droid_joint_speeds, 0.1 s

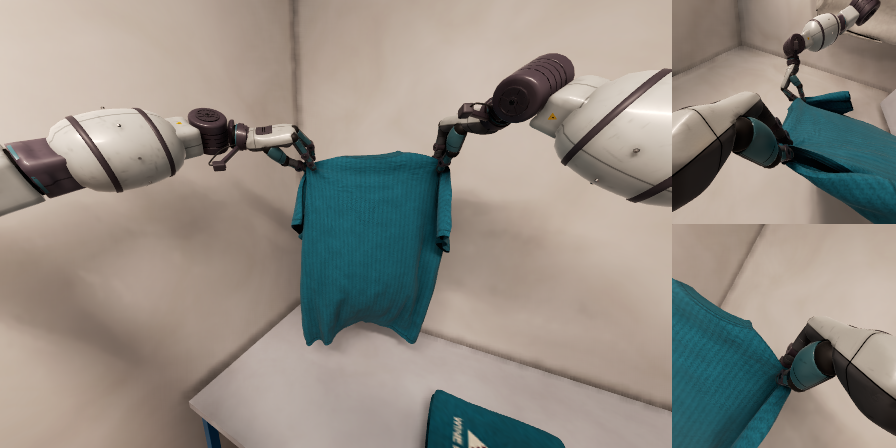R joints 111 34 -63 87 -118 62 -147, 836 -57 794, 51 22 -83, 76 32 56, 0, tips 21 48 154, 30 63 155, 4 59 153. L joints 143 64 -112 88 -18 40 92, 744 300 791, 72 -39 -58, 1 83 -55, 0, tips 24 -48 154, 31 -67 156, 6 -60 153. Torso joints 556. Base. Head 17 14. Camera 136 28 787, 93 29 -25, 30 -96 0

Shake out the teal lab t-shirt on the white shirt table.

[-0.02, -0.01, -0.01, -0.02, -0.01, -0.02, 0.00, 1.00, 0.000, 0.000, 0.000, 0.000, 0.000, 0.000, 0.000, 0.000, 0.000, -0.04, -0.02, 0.00, -0.03, 0.02, 0.00, -0.03, 1.00, 0.000, 0.000, 0.000, 0.000, 0.000, 0.000, 0.000, 0.000, 0.000, 0.003, 0.006, 0.001, 0.00, 0.00, 0.00]
